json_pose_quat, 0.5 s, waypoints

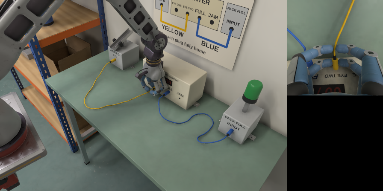R 854 -56 35, 0 0 -100, -9 100 0, 5, tips 18 -11 130, 18 10 130, -18 13 130, -18 -14 130. Camera 376 -625 693, 44 59 -68, 79 -61 -1
{"arm": {"position": [0.854, -0.056, 0.035], "rotation": [0.001, 0.047, -0.999, -0.001], "gripper": 0.005, "thumb": [0.018, -0.011, 0.130], "index": [0.018, 0.010, 0.130], "middle": [-0.018, 0.013, 0.130], "ring": [-0.018, -0.014, 0.130]}}

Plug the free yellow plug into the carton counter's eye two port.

{"arm": {"gripper": 0.035, "thumb": [0.018, -0.025, 0.131], "index": [0.018, 0.026, 0.130], "middle": [-0.018, 0.025, 0.130], "ring": [-0.018, -0.025, 0.130]}}
